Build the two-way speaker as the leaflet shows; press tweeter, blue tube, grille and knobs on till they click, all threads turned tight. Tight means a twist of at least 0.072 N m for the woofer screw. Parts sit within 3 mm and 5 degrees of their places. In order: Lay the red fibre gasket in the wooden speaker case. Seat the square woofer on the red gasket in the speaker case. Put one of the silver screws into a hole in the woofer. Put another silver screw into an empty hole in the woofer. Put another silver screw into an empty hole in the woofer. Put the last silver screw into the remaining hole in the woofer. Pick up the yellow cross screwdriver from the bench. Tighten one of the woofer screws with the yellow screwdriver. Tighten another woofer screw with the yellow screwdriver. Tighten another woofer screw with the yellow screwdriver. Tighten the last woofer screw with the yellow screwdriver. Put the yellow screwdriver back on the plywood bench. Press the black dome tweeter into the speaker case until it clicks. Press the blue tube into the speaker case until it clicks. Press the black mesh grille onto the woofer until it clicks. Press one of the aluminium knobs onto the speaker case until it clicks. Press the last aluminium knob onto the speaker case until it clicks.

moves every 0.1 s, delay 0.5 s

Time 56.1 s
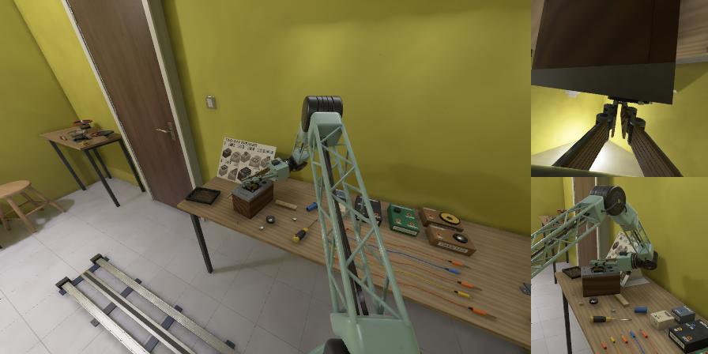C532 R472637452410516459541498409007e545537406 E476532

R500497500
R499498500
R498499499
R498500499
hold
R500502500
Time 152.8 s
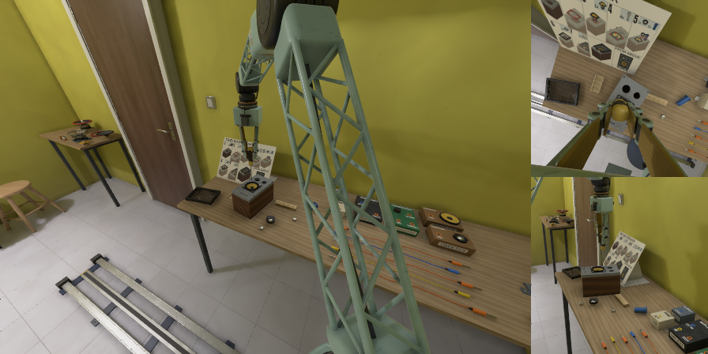C532 R478602463500600500599500485030e511479356 E476532

R499500500500461500500
R499499499500461500500
R499500499500461500500
R499500499500461500500
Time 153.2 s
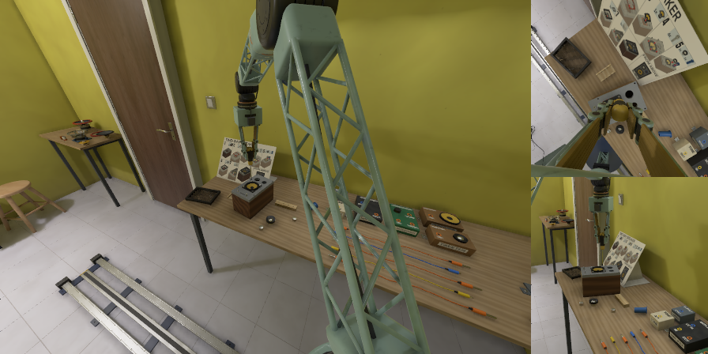C532 R477601463500600500590500544030e511480356 E476532

R499500499500461500500
R499499499500461500500
R500499499500460500500
R500500499500461500500
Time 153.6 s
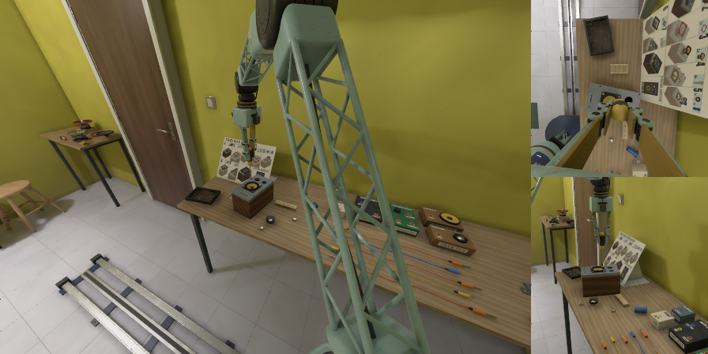C532 R477601463500600500548500588030e511479356 E476532

R500500499500462500500
R500501499500475500500
R500502500500491500500
R500504500
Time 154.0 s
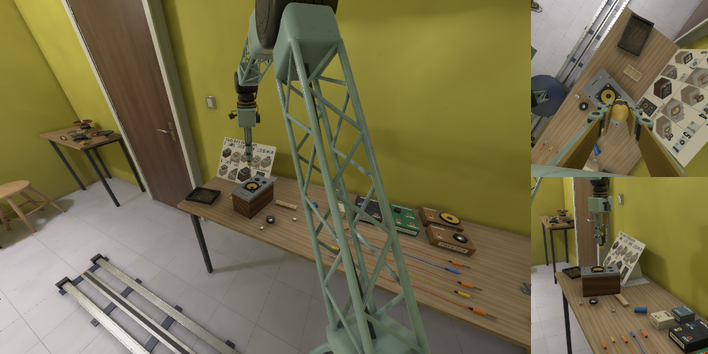C532 R477601463500600500489500599030e510479356 E476532

R500506500500501500500
R500504500500513500500
R500503501500529500500
R500503501500538500500
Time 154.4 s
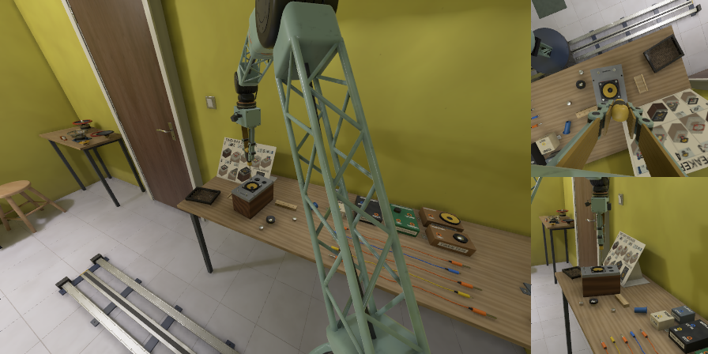C532 R477602462500600500441500581030e510479356 E476532

R500503501500540500500
R500503501500540500500
R501503501500541500500
R501503501500541500500
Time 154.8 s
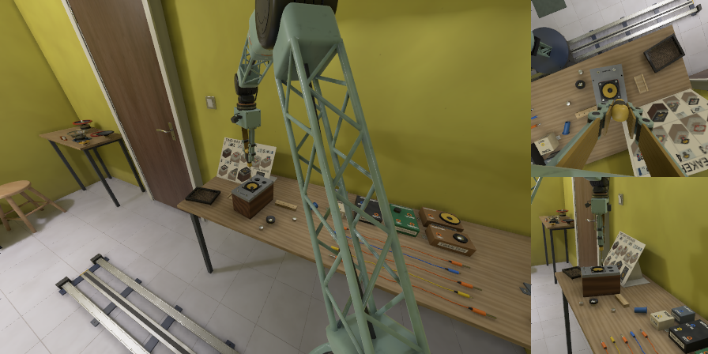C532 R477603463500600500446500584030e510479356 E476532

R501503501500540500500
R501503501500540500500
R501503501500539500500
R501503501500540500500
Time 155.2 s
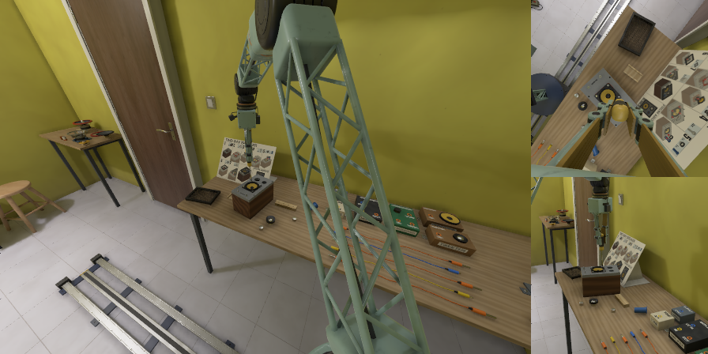C532 R477603463500600500503500600030e510480356 E476532

R501503500500540500500
R501503500500540500500
R502503500500540501500
R502503500500541501500
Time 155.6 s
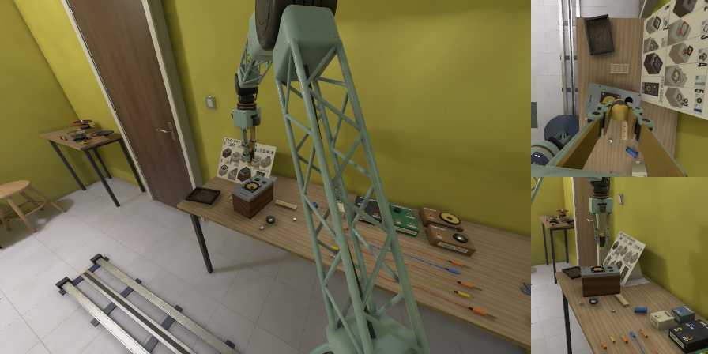C532 R477603463500600500560500580030e510480357 E476532

R501503500500540500500
R500503500500540500500
R501503500500540500500
R501503499500540501500
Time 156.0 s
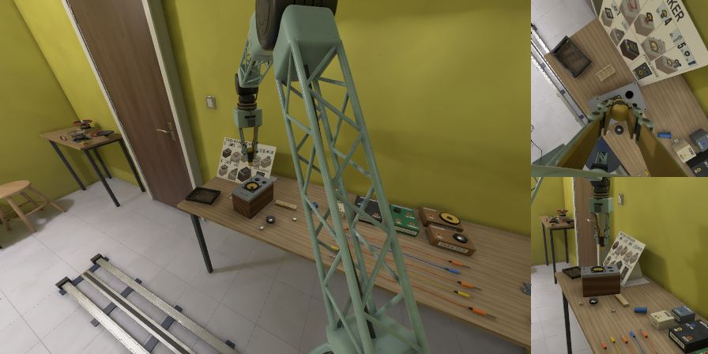C532 R477603464500600500595499532030e510480357 E476532

R501503499500540501500
R500503499500540500500
R500503499500540500500
R500503499500541500500
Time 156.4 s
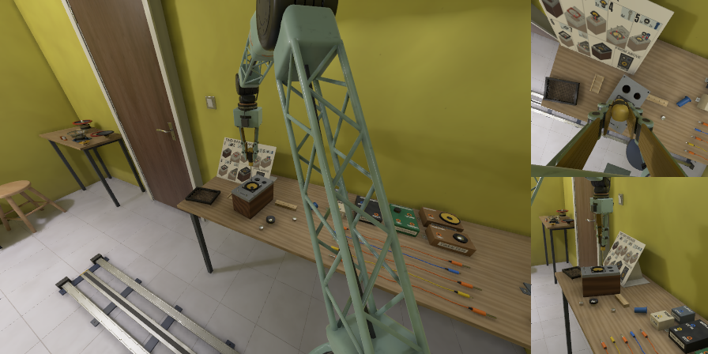C532 R478603463501600500596499471030e511480357 E476532

R500503499500541501500
R500503499500540501500
R500503499500539500500
R499503500500540500500
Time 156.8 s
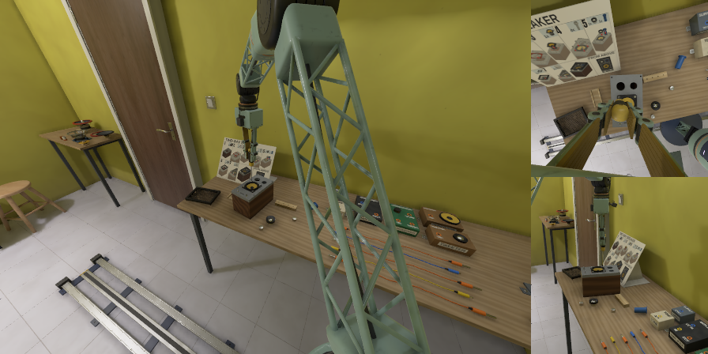C532 R478603463500600500562500422030e511479356 E476532

R499503500500540500500
R499503500500540501500
R500503499500540501500
R499503500500540500500
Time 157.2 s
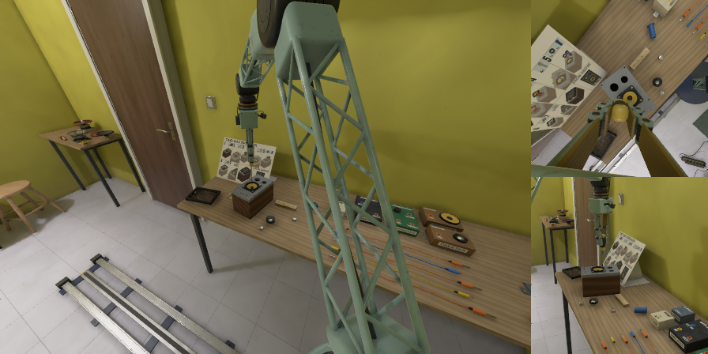C532 R478603462500600500505500400030e511479356 E476532

R499503500500530500500
R500503500500514500500
hold
hold
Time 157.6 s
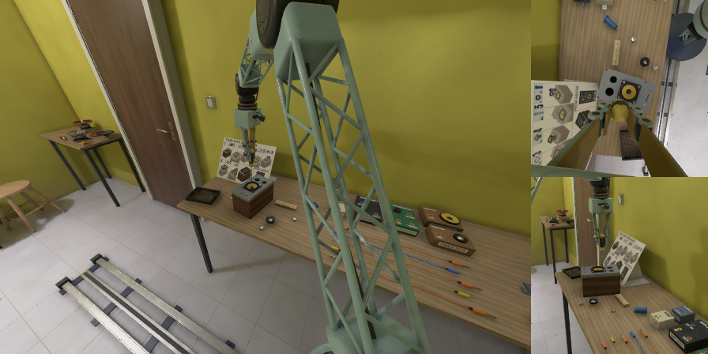C532 R478603462500600500447500415030e511479356 E476532

hold
R500499500
R500496500
R500495500
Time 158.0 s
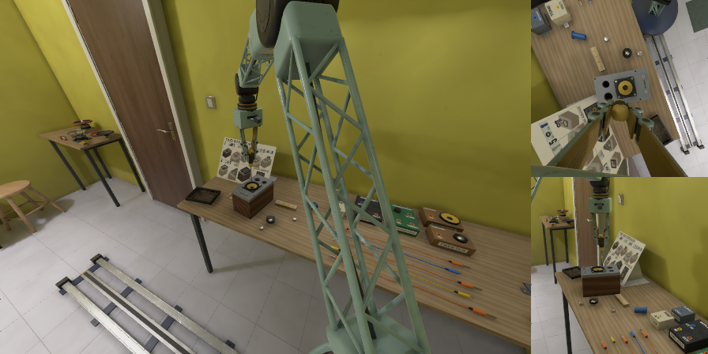C532 R478603462500600500417500444030e511479356 E476532

R500497501500497500500
R500499501500483500500
R501500500500468500500
R501500500500462500500
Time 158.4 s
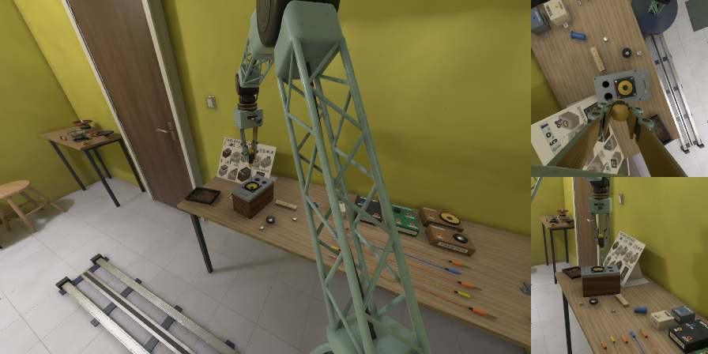C532 R478603462500600500417500444030e511479355 E476532

R501500501500461500500
R501499501500461500500
R501499501500461500500
R501500501500461500500
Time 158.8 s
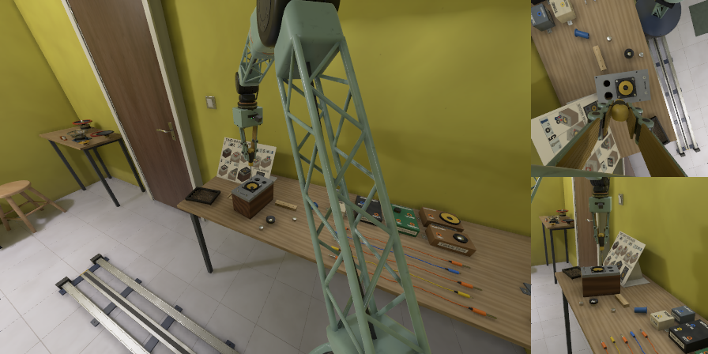C532 R478602462500600500424500435030e511479355 E476532

R500500501500461500500
R500500501500461500500
R500500501500461500500
R500500501500461500500
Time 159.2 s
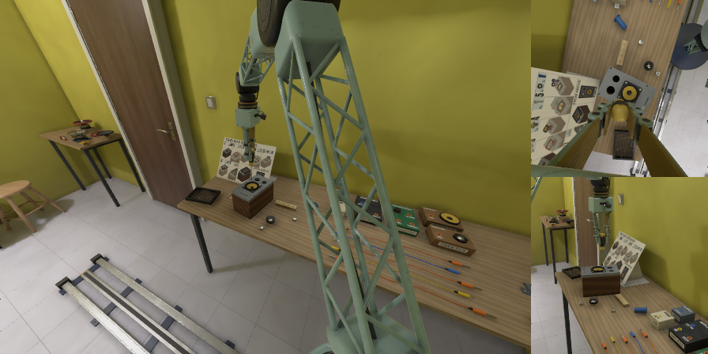C532 R478602462500600500474500403030e511479355 E476532

R500500501500461500500
R500500501500461500500
R499500501500461500500
R499500501500461500500
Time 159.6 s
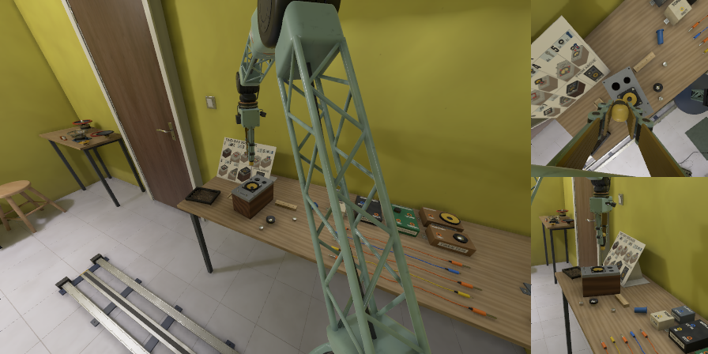C532 R478601463500600500534500406030e511479356 E476532

R499500501500461500500
R499500500500461500500
R499499500501461500500
R499499500501461500500
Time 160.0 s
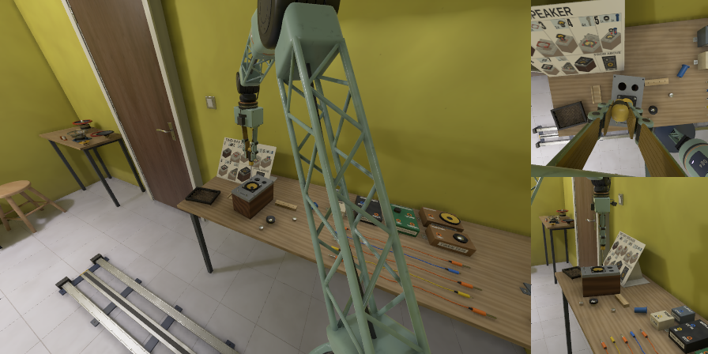C532 R478602463500600500582500443030e511479356 E476532

R499500500500461500500
R499501500500461500500
R499500500500461500500
R499499500500461500500
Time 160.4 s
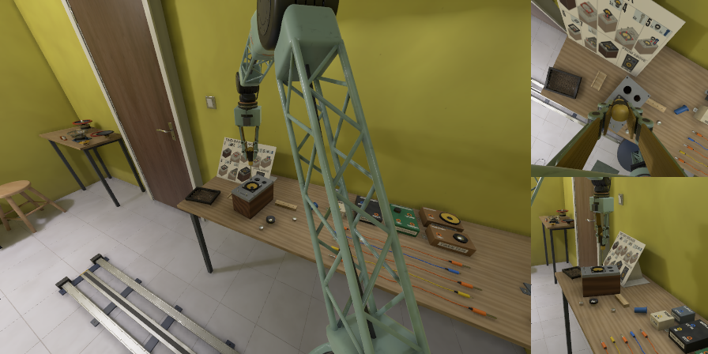C532 R478602463500600500600500500030e511480357 E476532

R499500500500461499500
R499500499500461500500
R499499499500460500500
R500499499500461500500
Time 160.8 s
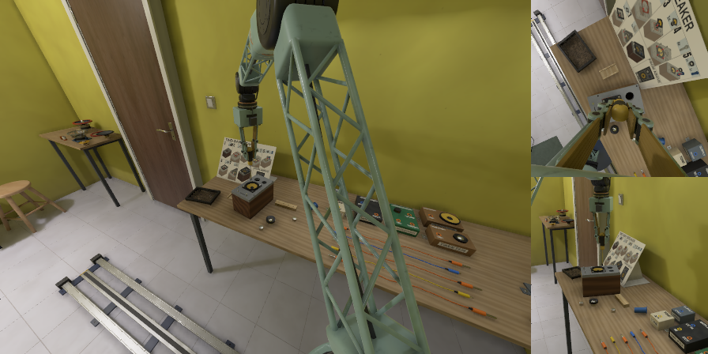C532 R477602463500600500582500557030e511480356 E476532

R499500499500461500500
R500500498500461500500
R500500498500461500500
R500500499500462500500
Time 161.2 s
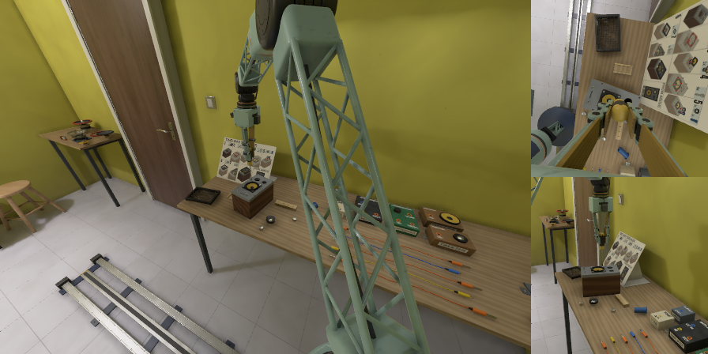C532 R477602463500600500534500594030e511480357 E476532

R500501500500475500500
R500502500500490500500
R500504500
R500505500500501500500
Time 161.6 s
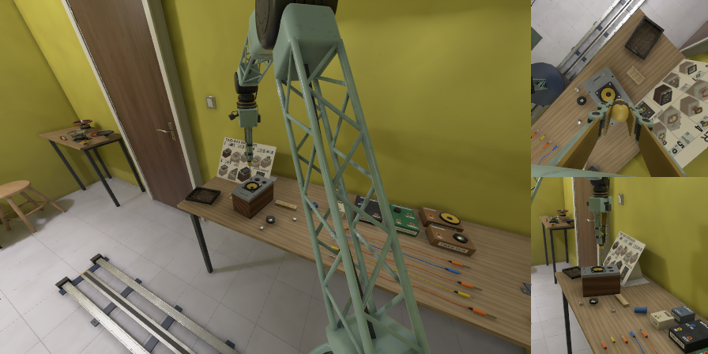C532 R477602463500600500474500597030e511479356 E476532

R500504500500514500500
R500503501500530500500
R500503501500538500500
R500503501500540500500
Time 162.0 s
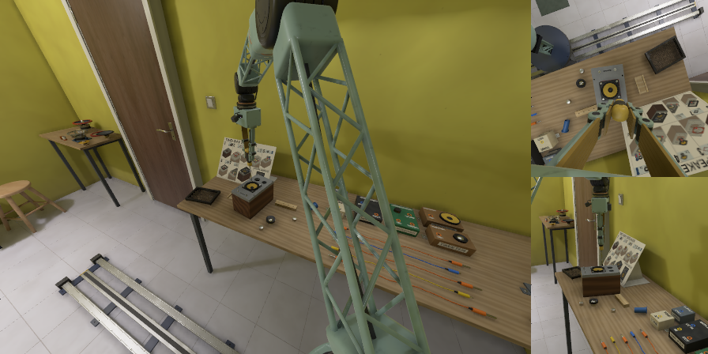C532 R477602463500600500439500580030e510479356 E476532

R500503501500540500500
R500503501500540500500
R501503501500540500500
R501503501500540500500
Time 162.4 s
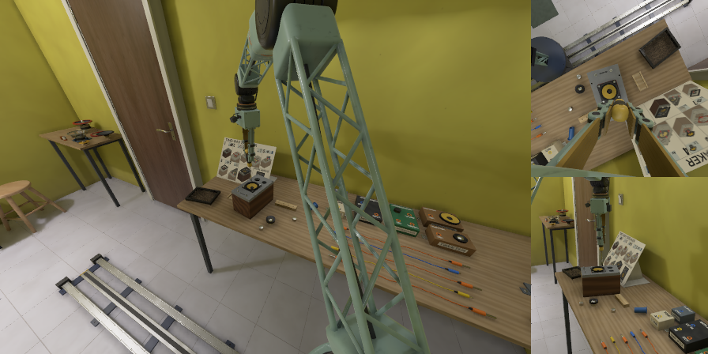C532 R477603463500600500459500591030e510480356 E476532

R501503501500540500500
R501503501500540500500
R501503500500540500500
R501503500500540500500
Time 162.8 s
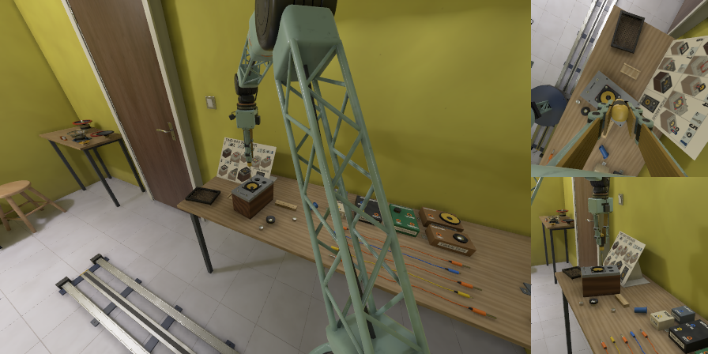C532 R477603463500600500518500598030e510480357 E476532

R501503500500540500500
R501503500500541500500
R501503500500540500500
R501503500500540500500
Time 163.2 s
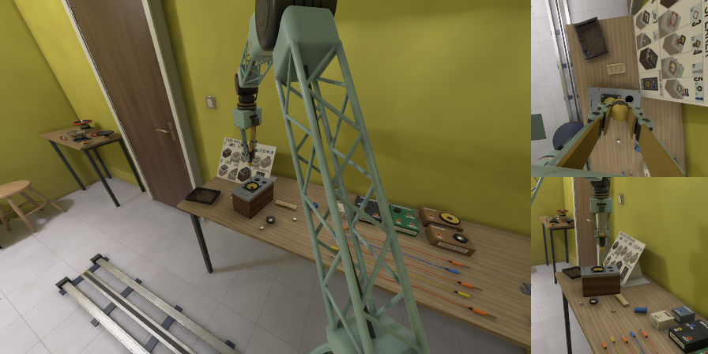C532 R477603464500600500571500570030e510480357 E476532

R501503500500540500500
R502503500500540501500
R501503499500540501500
R501503499500540500500
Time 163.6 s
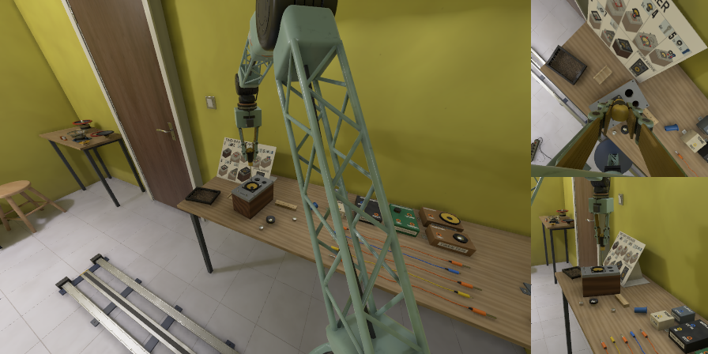C532 R478603463500600500599500516030e511480357 E476532

R500503499500540500500
R500503499500540500500
R500503499500540500500
R500503499500540500500
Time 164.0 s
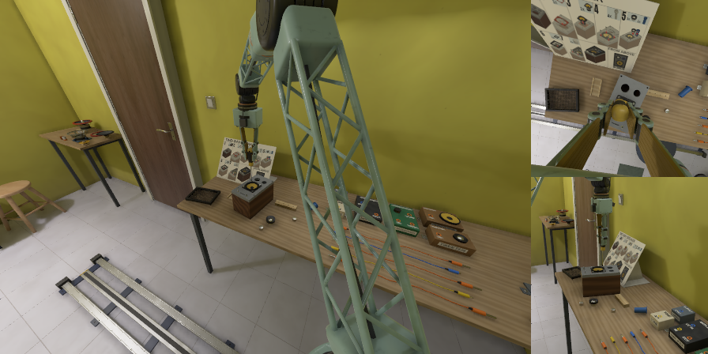C532 R478603463500600500590500457030e511480357 E476532

R500503499500540500500
R500503499500540501500
R500503500500540500500
R500503499500540500500
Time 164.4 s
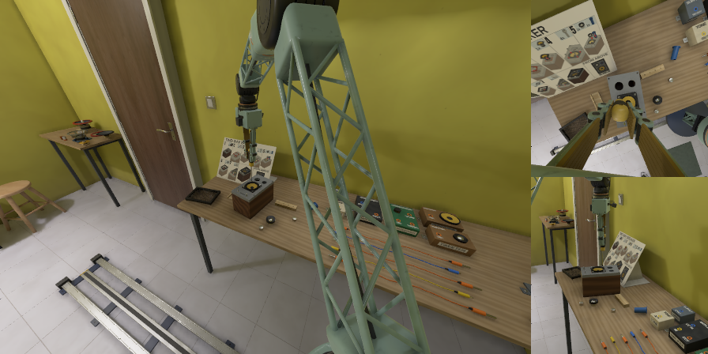C532 R478603463500600500556500417030e511479356 E476532

R499503500500540500500
R499503499500540500500
R499503500500540500500
R500503500500530500500
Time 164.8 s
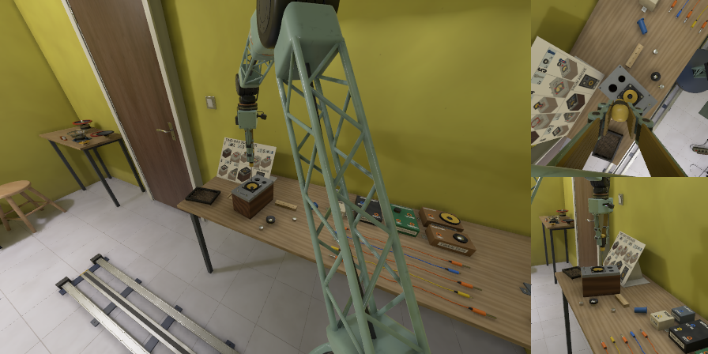C532 R478603462500600500490500400030e511479356 E476532

hold
R500503500500503500500
hold
hold
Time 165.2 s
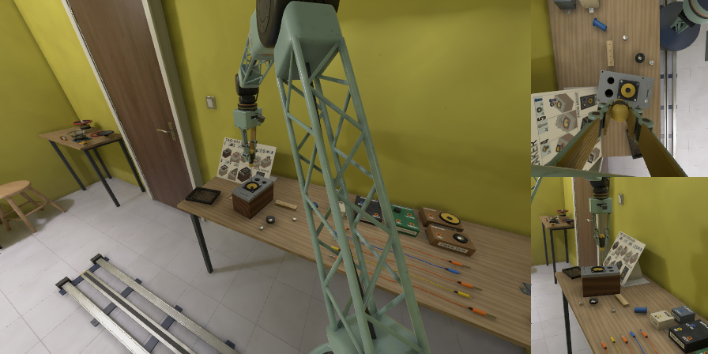C532 R478603462500600500435500424030e511479356 E476532

R500501501
R500497500
R500495500
hold
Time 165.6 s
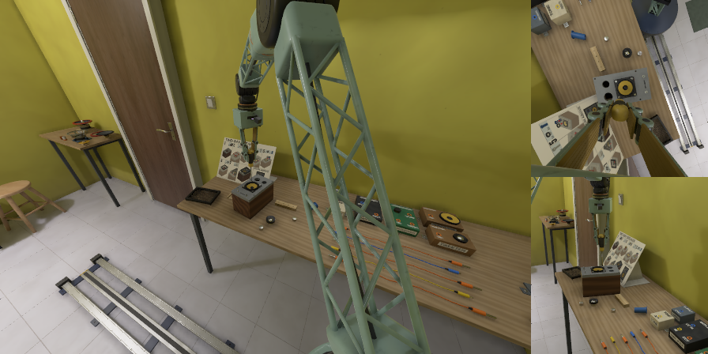C532 R478603462500600500417500444030e511479356 E476532

R501499501500489500500
R501500501500473500500
R501499501500464500500
R501499500500461500500
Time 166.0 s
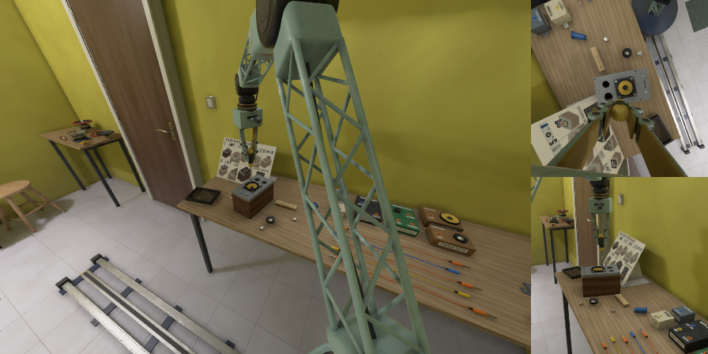C532 R478603462500600500417500444030e511479355 E476532

R501500500500461500500
R501500501500461500500
R501500502500461500500
R500499501500461500500
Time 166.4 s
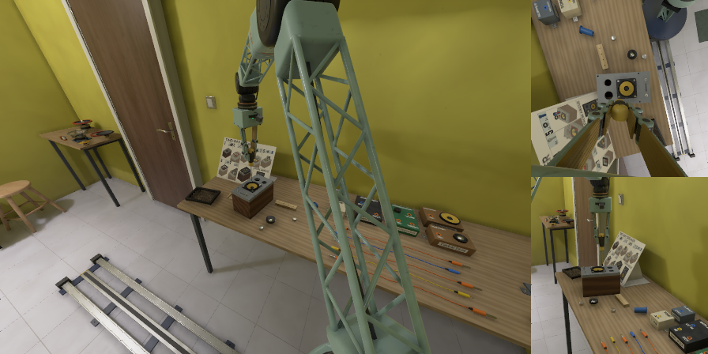C532 R478602462500600500430500429030e511479355 E476532

R500500501500461500500
R500500501500461500500
R500500501500461500500
R500500501500461500500
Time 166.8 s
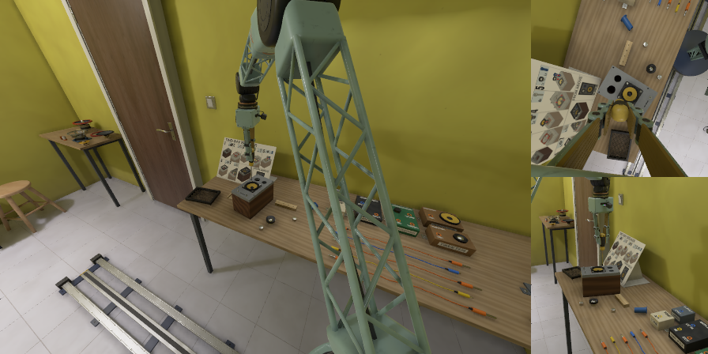C532 R478602462500600500483500401030e511479355 E476532

R500500501500461499500
R499500501500461499500
R499500500500461500500
R499500501500461500500
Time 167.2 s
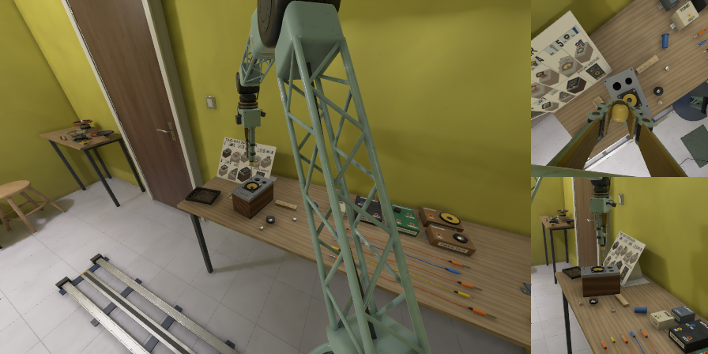C532 R478602463500600500543500410030e511479356 E476532

R499500501500461500500
R499500500500461500500
R499500500500461500500
R499499500500461500500
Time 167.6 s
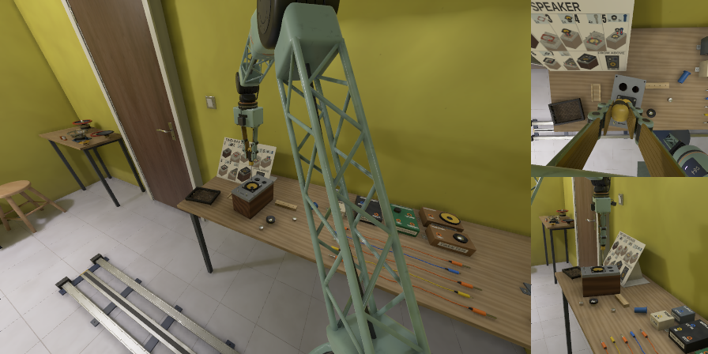C532 R478602463500600500587500450030e511479356 E476532

R499499500500461500500
R499500500500461500500
R499500500500461500500
R499500499500461500500
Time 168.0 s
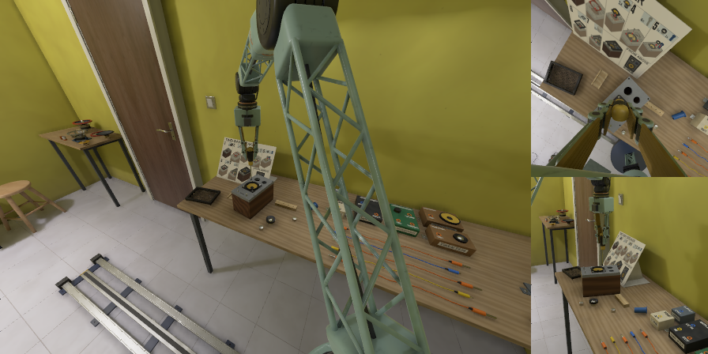C532 R478602463500600500600500509030e511480356 E476532

R499499499500461500500
R499500499500460500500
R499500499500461500500
R500500499500461500500
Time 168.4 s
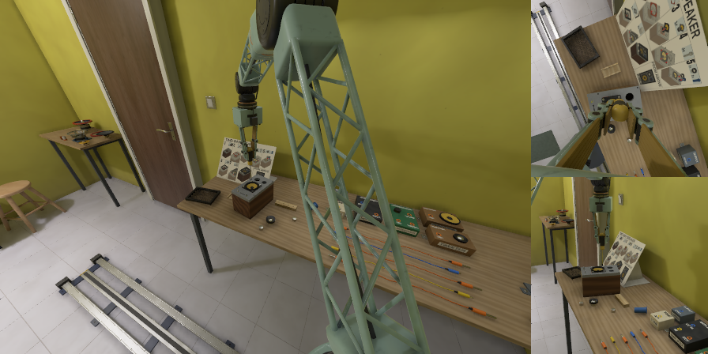C532 R477602463500600500576500564030e511480357 E476532

R500499499500461500500
R500500499500461500500
R500500499500461500500
R500500499500468500500
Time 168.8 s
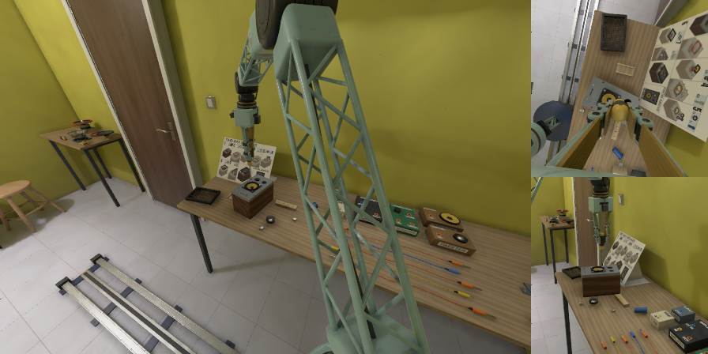C532 R477602463500600500525500597030e511480356 E476532

R500501499500484500500
R500503500
R500505500
R500505500500508500500
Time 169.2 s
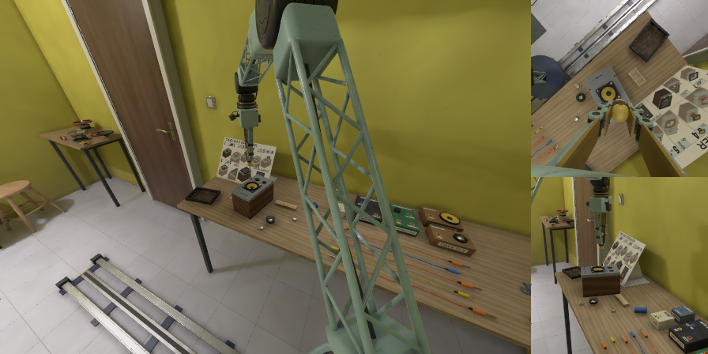C532 R477602463500600500465500594030e511479356 E476532

R500503500500523500500
R500503501500535500500
R500503501500540500500
R500503501500540500500
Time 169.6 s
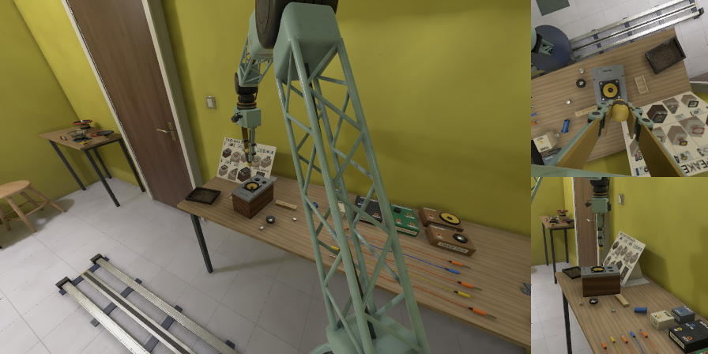C532 R477602462500600500440500580030e510479356 E476532

R500503501500540500500
R501503501500540500500
R501503501500540500500
R501503501500540500500
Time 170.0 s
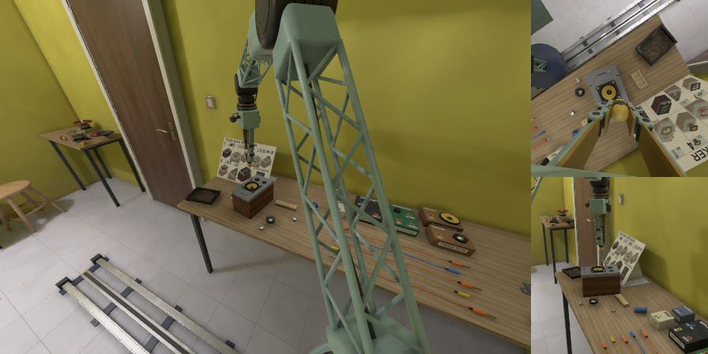C532 R477603463500600500467500594030e510479356 E476532

R501503501500540500500
R501503501500540500500
R501503501500540500500
R501503500500540500500
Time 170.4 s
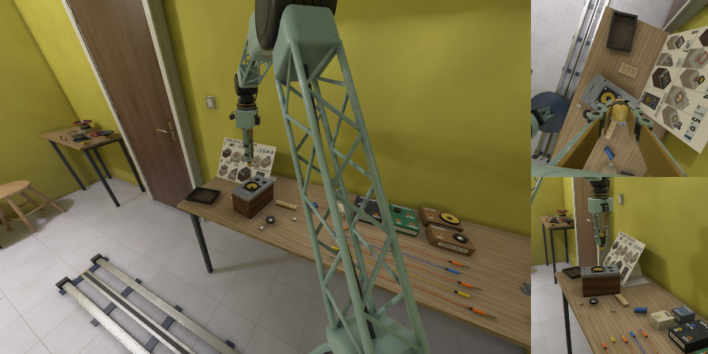C532 R477603463500600500527500596030e510480357 E476532

R501503500500540500500
R501503500500540500500
R501503500500540500500
R502503499500540500500
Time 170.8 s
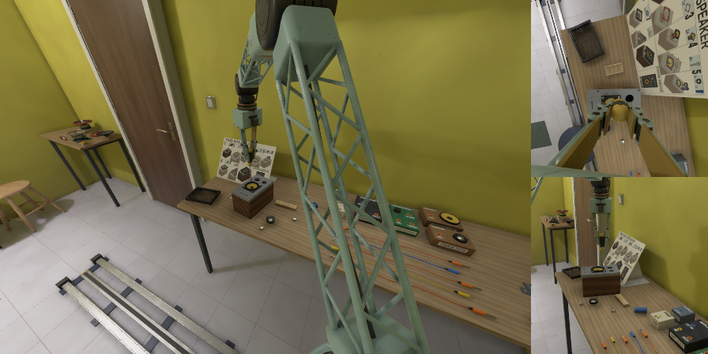C532 R477603464500600500577500563030e510480357 E476532

R501503499500540501500
R501503500500540500500
R501503500500540500500
R501503499500541500500
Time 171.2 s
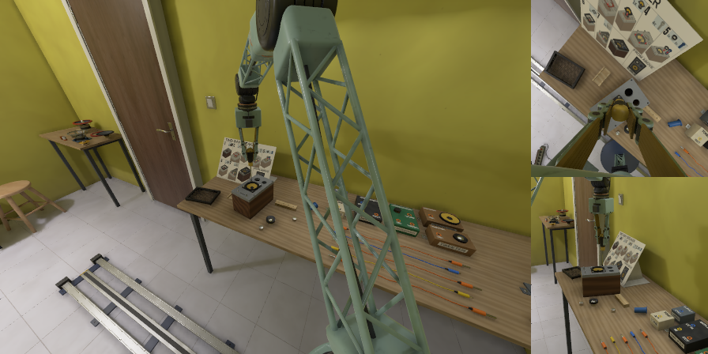C532 R478603464500600500600500508030e511480357 E476532

R501503499500540501500
R500503499500540500500
R500503499500540500500
R500503499500540500500
